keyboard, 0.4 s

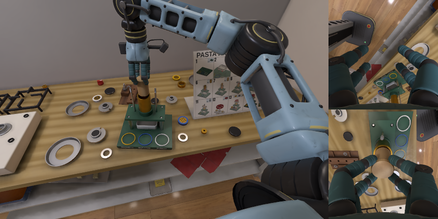R -79 290 429, 0 100 0, -3 0 -100, 18, tips 19 -17 129, 19 16 129, -19 16 129, -19 -19 130. L -331 243 24, 0 100 0, -74 0 67, 49, tips 19 33 131, 19 -33 131, -19 -33 131, -19 33 131. Base. Head -29 46. Camera 562, 0 72 70, 100 0 0

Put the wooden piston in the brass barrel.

R> f8 x15
